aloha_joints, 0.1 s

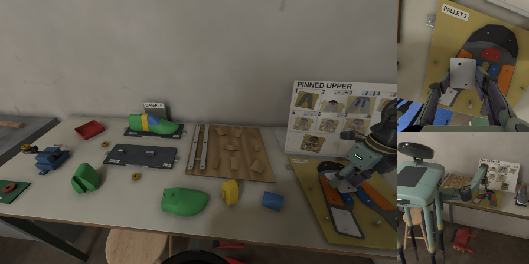R joints 106 101 -80 89 -78 100 -24, 497 -470 70, 1 0 -100, 16 -99 0, 52. Torso joints 570. Base. Camera 242 -4 490, 77 -3 -63, -4 -100 0
[1.851, 1.769, -1.391, 1.560, -1.366, 1.742, -0.419, 0.44, 0.570, 0.000, 0.000, 0.000]

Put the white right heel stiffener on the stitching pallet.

[1.913, 1.766, -1.404, 1.462, -1.397, 1.754, -0.557, 0.32, 0.570, 0.000, 0.000, 0.000]
